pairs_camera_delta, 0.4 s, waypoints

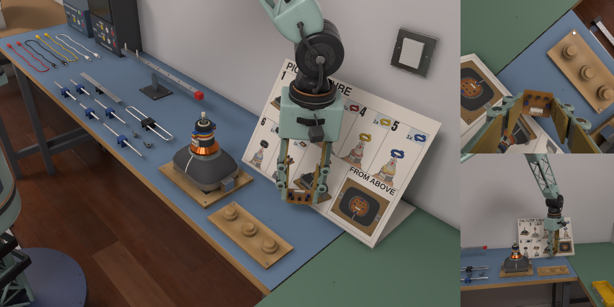R 159 83 946, 0 80 59, -99 -7 11, 54. Base. Camera 710, 1 -80 -60

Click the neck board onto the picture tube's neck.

position x=-54 y=-62 z=-2 rotation rx=+0.1 ry=-28.3 rz=-20.0 grip=-9 | base forward=+0 left=+0 turn_left=+0.0
